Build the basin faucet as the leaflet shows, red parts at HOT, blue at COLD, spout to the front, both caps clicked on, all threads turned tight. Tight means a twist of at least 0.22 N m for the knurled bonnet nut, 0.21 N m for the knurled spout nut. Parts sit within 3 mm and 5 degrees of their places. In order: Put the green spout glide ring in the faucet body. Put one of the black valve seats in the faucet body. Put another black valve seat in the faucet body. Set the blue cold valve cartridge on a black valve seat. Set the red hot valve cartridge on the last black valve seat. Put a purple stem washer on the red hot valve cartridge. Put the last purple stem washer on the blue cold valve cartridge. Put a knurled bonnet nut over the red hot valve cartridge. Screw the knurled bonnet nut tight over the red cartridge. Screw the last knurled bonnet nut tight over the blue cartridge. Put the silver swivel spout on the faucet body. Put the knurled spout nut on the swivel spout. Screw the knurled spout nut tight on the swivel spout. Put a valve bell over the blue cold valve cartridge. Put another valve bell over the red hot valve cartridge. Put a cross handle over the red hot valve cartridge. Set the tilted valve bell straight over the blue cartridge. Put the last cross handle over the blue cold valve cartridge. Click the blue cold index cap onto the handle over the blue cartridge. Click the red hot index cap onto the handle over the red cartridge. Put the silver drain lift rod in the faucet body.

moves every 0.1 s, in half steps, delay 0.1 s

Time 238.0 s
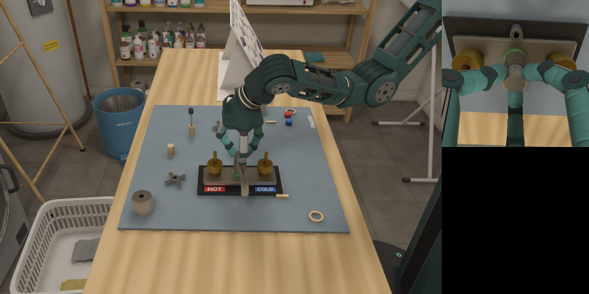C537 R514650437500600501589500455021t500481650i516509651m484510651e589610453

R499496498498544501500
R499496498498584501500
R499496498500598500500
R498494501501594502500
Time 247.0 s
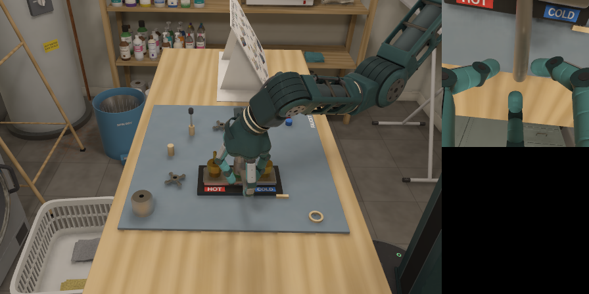C537 R515649409500600501594500465041t500471652i525514653m475514652e586602439

R486500499498502501500
hold
R500500500
R504500502
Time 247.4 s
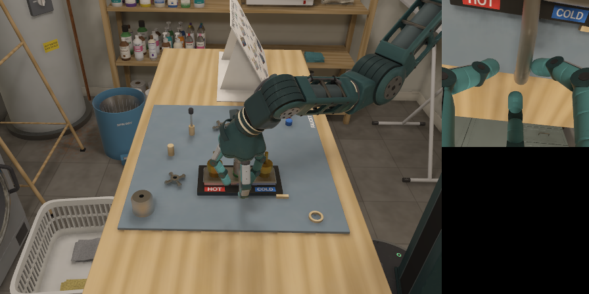C537 R512649409500600500593500464042t500471652i525514653m475515652e584600438

hold
R503500500
hold
hold
R503500500500510500500
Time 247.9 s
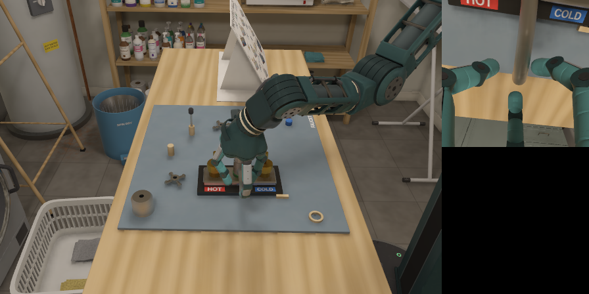C537 R513649409500600500593500464042t500471652i525514653m475515652e585601439

R507500502500518500500
R508498504500520500500
R508500504500518500500
R513500503
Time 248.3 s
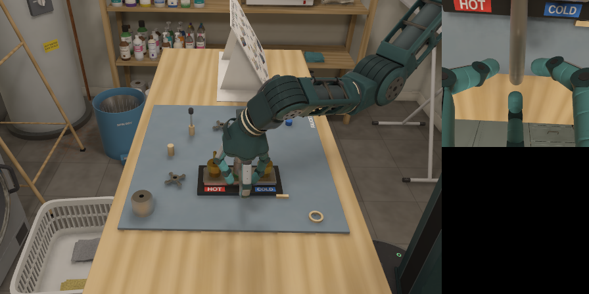C537 R514649410499600500589500454042t500471652i525514653m475515652e585600438

R517500502
R513500500
R507500499
R500500500
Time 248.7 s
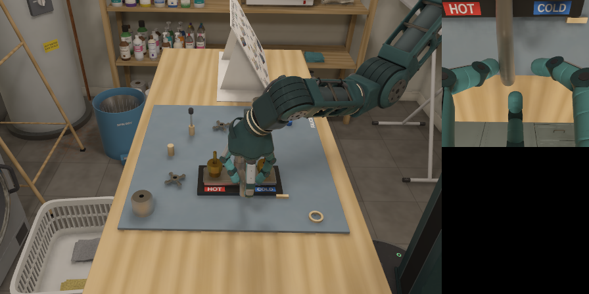C537 R517649410499600500587500450042t500471652i525514653m475515652e586602438

R494500499
hold
hold
hold
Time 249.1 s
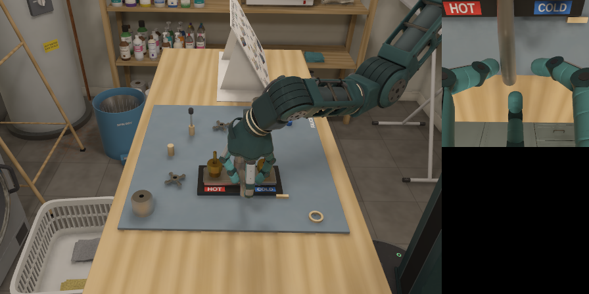C537 R517649410500600500587500451042t500471652i525514653m475515652e586602438

R501476502
R501456504500496500500
R497460521500486500500
R495474544502474499500t500502500i497498500m502499500
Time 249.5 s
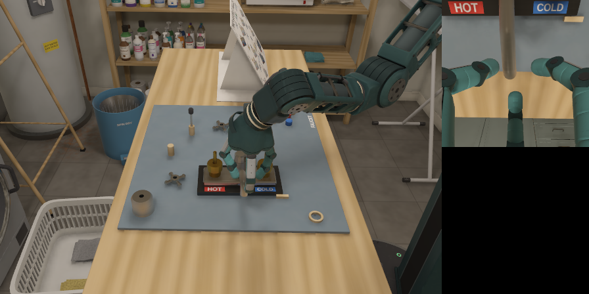C537 R517644410499600500588500452042t500471652i525514653m475515652e586601438

R493486558500466500500t500503499i495497498m504497499
R493494563499464498500t500514495i481489491m518490492
R492498566500466500500t500501500i498499500m501500500
R493500563500466500500t500511496i487492494m513493494
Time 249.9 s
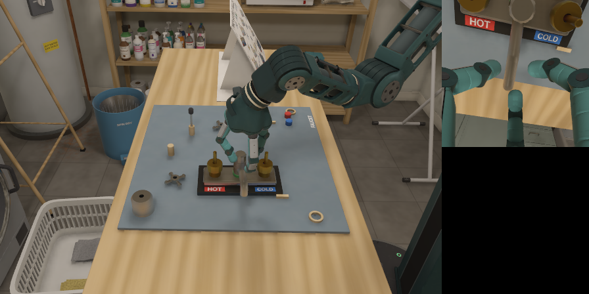C537 R515640423500600500597500476021t500479650i515508648m484509649e587607448

R493508560500464500500t500495503i509505504m492504504
R494518552500468500500
R496528532500476500500
R499532514500484500500i505503502
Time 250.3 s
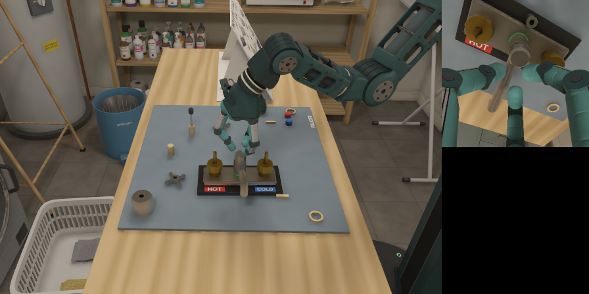C537 R514642434500600500600500499026t500477651i517510651m482511651e589611455

R501522504
R500506500500498500500
hold
hold
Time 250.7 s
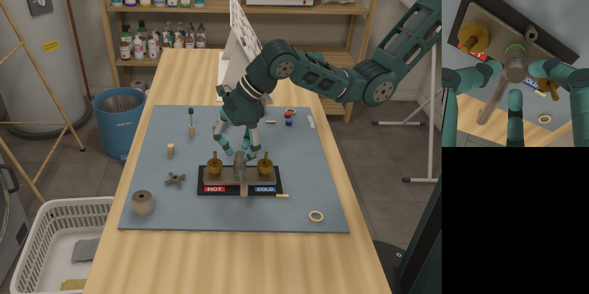C537 R514647436500600500600500506034t500475652i522513652m478513652e590612457

R500502500
R501506502503500500500
R501514502
R500518500500500500500t500503500i498499500m502499500
